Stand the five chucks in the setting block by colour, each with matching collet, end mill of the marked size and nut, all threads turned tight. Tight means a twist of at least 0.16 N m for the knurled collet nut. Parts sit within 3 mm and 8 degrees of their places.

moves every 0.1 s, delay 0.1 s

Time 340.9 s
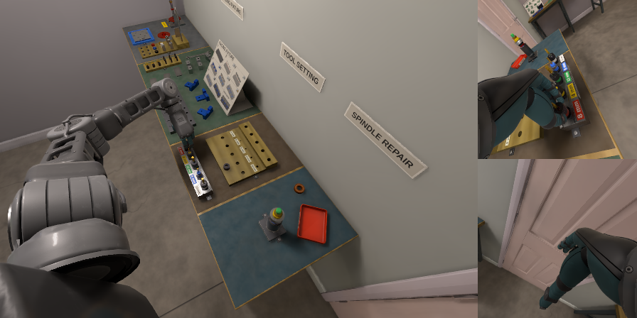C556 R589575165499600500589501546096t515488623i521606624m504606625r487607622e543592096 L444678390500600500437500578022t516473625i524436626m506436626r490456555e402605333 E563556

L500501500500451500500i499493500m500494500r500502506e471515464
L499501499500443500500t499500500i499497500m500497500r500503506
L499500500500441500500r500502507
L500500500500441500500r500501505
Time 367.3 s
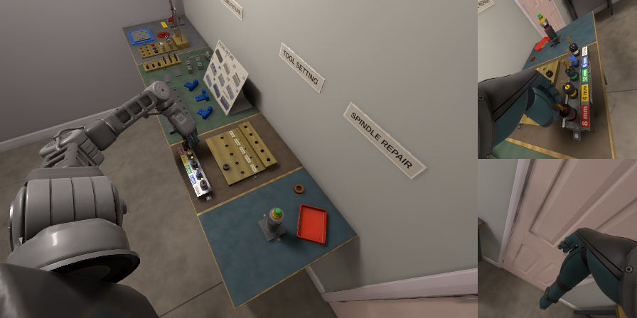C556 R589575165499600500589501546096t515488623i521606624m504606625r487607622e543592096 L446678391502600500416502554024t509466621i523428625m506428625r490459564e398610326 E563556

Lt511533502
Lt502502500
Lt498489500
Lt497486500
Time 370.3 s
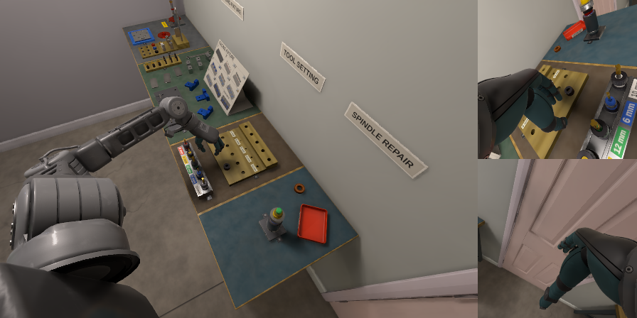C556 R589575165499600500589501546096t515488623i521606624m504606625r487607622e543592096 L475675375499600500400499507036t515478624i523428626m506428625r490460567e392616314 E563556

L532518482500486499500
L526514486500490500500
L518510490500493500500
L509505496
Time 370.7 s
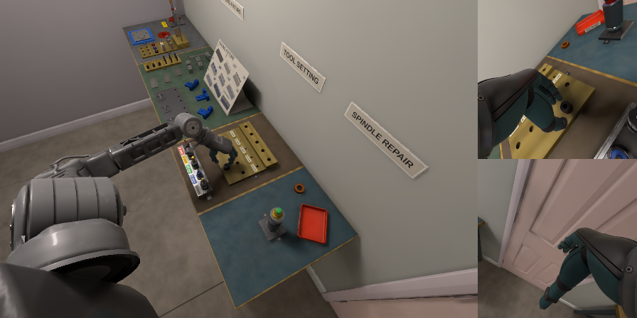C556 R589575165499600500589501546096t515488623i521606624m504606625r487607622e543592096 L486681369499600500400499492036t515478624i523428626m506427625r490460567e395621312 E563556

L503502498
hold
hold
hold
L501506500
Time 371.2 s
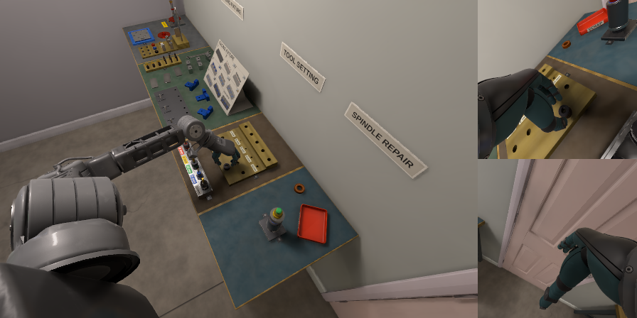C556 R589575165499600500589501546096t515488623i521606624m504606625r487607622e543592096 L487682368499600500400499491036t515478624i523428626m506428625r490460567e395621312 E563556

L501512499
L501515499
L500512500t500496501i501506500m500505500
L500508500
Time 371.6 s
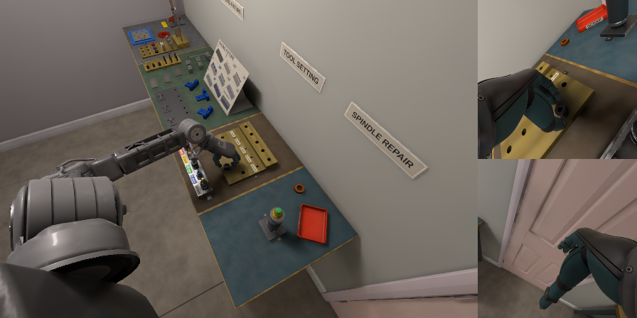C556 R589575165499600500589501546096t515488623i521606624m504606625r487607622e543592096 L487686368499600500400499491036t515478624i523428626m506428625r490460567e396622312 E563556

L500504500i500507500m500505500
Lt500495500i500507500m500505500
L500501500t500494500i500507500m500505500
Lt500494500i500508500m500505500
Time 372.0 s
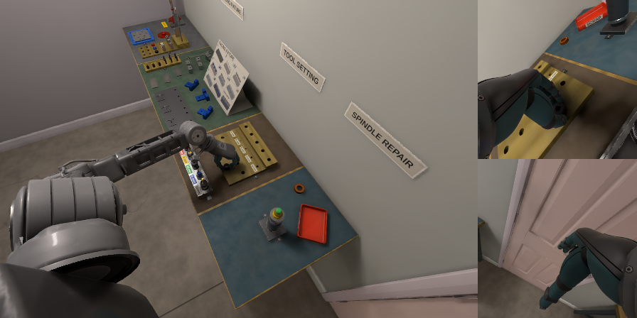C556 R589575165499600500589501546096t515488623i521606624m504606625r487607622e543592096 L487688368499600500400499491022t515473625i524436626m506435625r490460567e397623311 E563556

Lt500499500i499502499m500505500
Lt500496499i499505499m500501500
Lt501490497i499507497m500502498r500500499
Lt501484496i499510498m500504498r500500497
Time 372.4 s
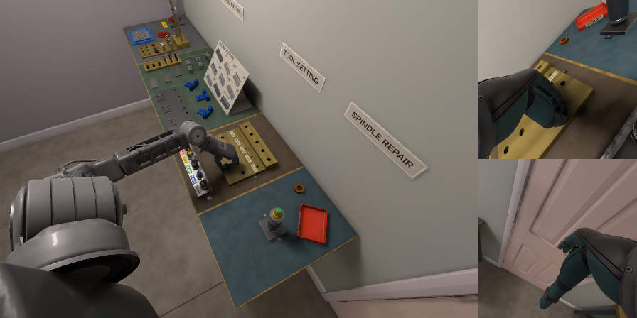C556 R589575165499600500589501546096t515488623i521606624m504606625r487607622e543592096 L487688368499600500400499491020t515473625i524438626m506437626r490460566e397623311 E563556

L499497499500499500500t502481495i498511497m500506497
L498490499500498500500t502483495r500500497
L494481497500495500500i498511496m500507497r500500497
L488472495500491500500r500500497
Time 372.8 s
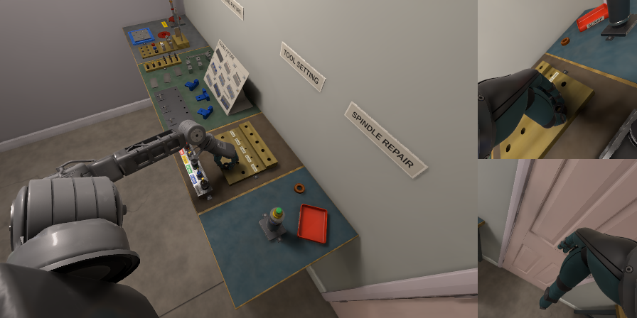C556 R589575165499600500589501546096t515488623i521606624m504606625r487607622e543592096 L486684368499600500401499488018t514471625i525438627m506437625r490460563e395622310 E563556

L481469491500486500500r500500497
L476469488500483500500
L474471487500482500500r500499497
L473471487500482500500
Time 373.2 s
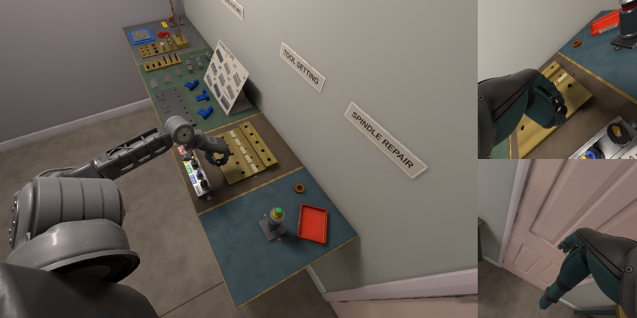C556 R589575165499600500589501546096t515488623i521606624m504606625r487607622e543592096 L477671363500600500406500466018t514471625i525439626m506438625r490460559e387620299 E563556

L471476486500483501500
L469485485500484501500r500499498
L471495486500487500500e496505455
L477501489500490500500e503510460
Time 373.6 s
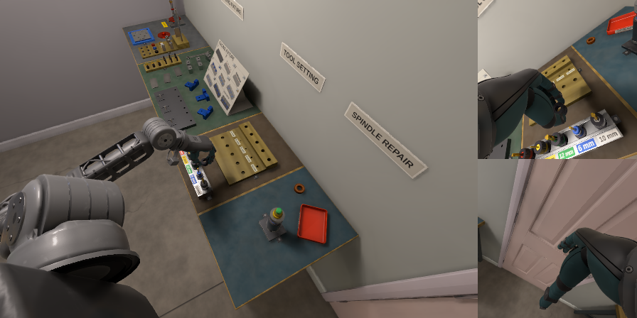C556 R588575165499600500589501546096t515488623i521606624m504606625r487607622e543592096 L466665358499600500416499446018t514471625i525439626m506438625r490458557e382619282 E563556

L486504493500494500500r500499499
L493502497
hold
hold
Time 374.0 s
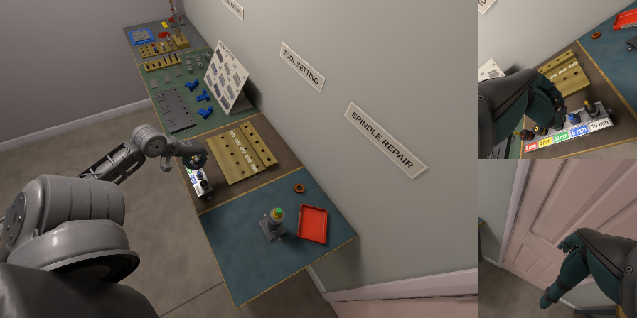C556 R589575165499600500589501546096t515488623i521606624m504606625r487607622e543592096 L462666356499600500419500442018t514471625i525439626m506438625r490457556e383621275 E563556

hold
Lt503483496
hold
L501501500
hold
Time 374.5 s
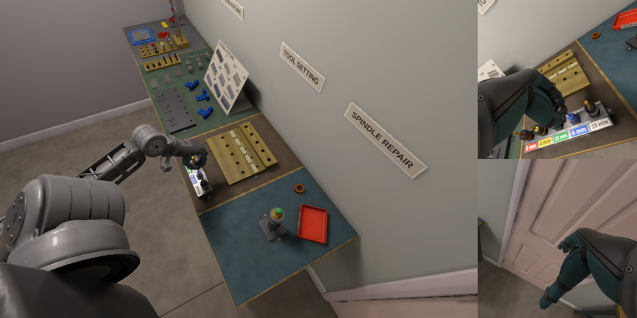C556 R589575165499600500589501546096t515488623i521606624m504606625r487607622e543592096 L462666356499600500418499442018t515471625i525439626m506438625r490457556e383621276 E563556

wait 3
L500501499
L500503498
L500505498
L500506500
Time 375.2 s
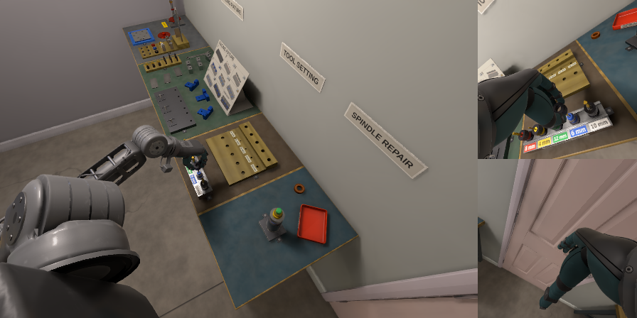C556 R589575165499600500589501546096t515488623i521606624m504606625r487607622e543592096 L462667355499600500418499442018t515471625i525439626m506438625r490457556e383621275 E563556

L500505501
L500505500
L500505500
L500506500
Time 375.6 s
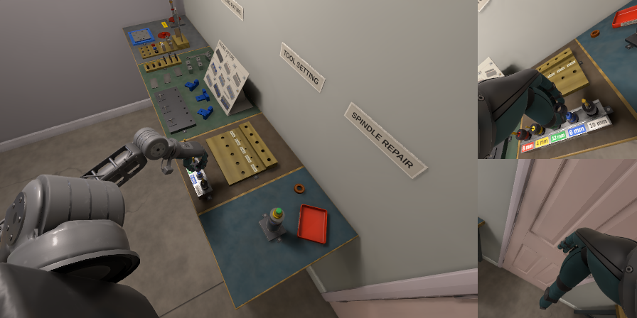C556 R589575165499600500589501546096t515488623i521606624m504606625r487607622e543592096 L462669355499600500419499442018t515471625i525439626m506438625r490457556e383622275 E563556

L501506500t503483494m500505498
L500506500
L500506500
L500506500
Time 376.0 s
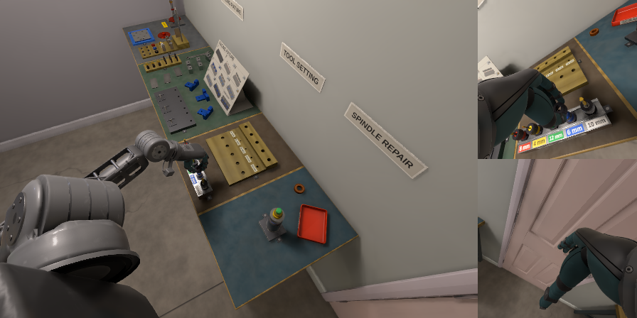C556 R589575165499600500589501546096t515488623i521606624m504606625r487607622e543592096 L462672355499600500418499442018t515471624i525438626m507438625r490457556e384622274 E563556

L500506500
L500505500
L500505500
L500506500
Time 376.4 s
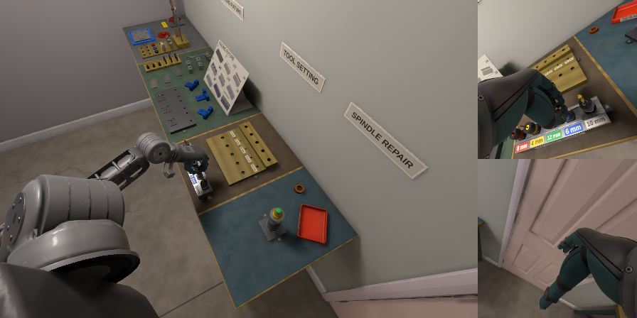C556 R589575165499600500589501546096t515488623i521606624m504606625r487607622e543592096 L462674355499600500418499442018t516471624i525438626m507438625r490457556e384623274 E563556

L500506500
L500506500
L500505500
L500506500
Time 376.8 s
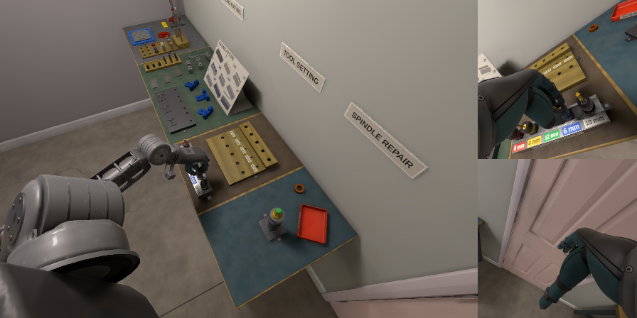C556 R589575165499600500589501546096t515488623i521606624m504606625r487607622e543592096 L462676355499600500418499442018t516471624i525438626m507438625r490457556e384623274 E563556

L500506500
L500506500
L499506500
L501498500
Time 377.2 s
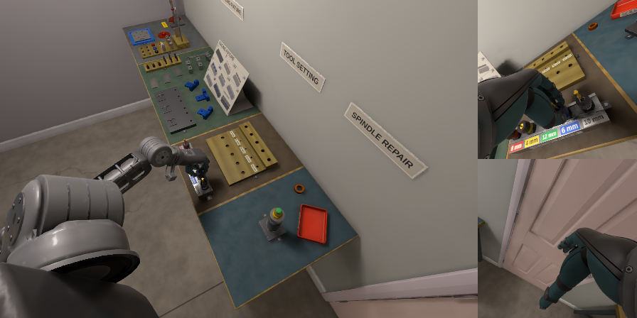C556 R589575165499600500589501546096t515488623i521606624m504606625r487607622e543592096 L462679355499600500418499442018t516471624i525439626m507438625r490457556e385624274 E563556

hold
hold
hold
hold
